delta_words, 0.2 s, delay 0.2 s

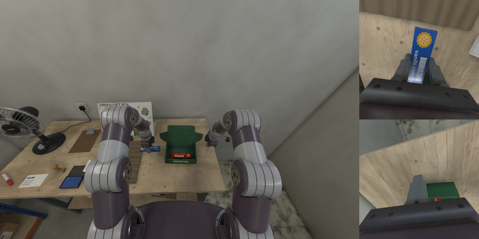R 203 718 492, -9 98 17, -5 17 -98, 0. L -206 709 459, 0 100 0, -1 0 100, 38. Base. Camera 818, 0 69 73, 100 0 0

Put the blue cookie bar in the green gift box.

R right 0 L right 97 up 6 cw 2 tipright 1 close 3 B500500500
